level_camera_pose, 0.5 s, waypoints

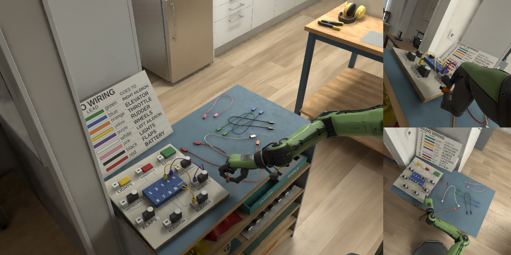R 86 1018 870, -46 88 -4, -87 -44 23, 2, tips 18 34 107, 18 57 108, 7 45 63, -10 43 57. Base. Camera 1941, -3 66 75, 100 4 0
R521755467454588496413456523002t500500500i500500500m500500500r500500500 B500500500

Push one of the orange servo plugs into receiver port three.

R519756465472596500417476551000t500504499i501496498
